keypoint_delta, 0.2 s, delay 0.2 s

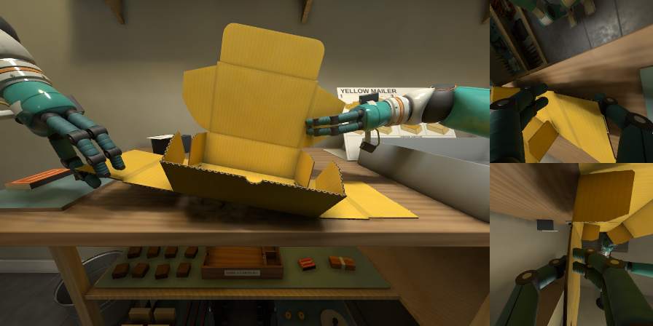R 159 31 398, -96 20 21, -20 6 -98, 0, tips 0 -7 143, 12 8 144, -12 7 144. L -242 96 255, 51 86 -3, -77 47 42, 69, tips 0 44 146, 12 -43 147, -12 -43 147. Base. Head 0 17. Camera 170, 0 30 96, 100 0 0

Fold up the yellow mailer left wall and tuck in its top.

R482493499507524500507525500t500524485i500478488m500483491 L509490509489506512508496489t500508500i500493500m500493500 B500500500
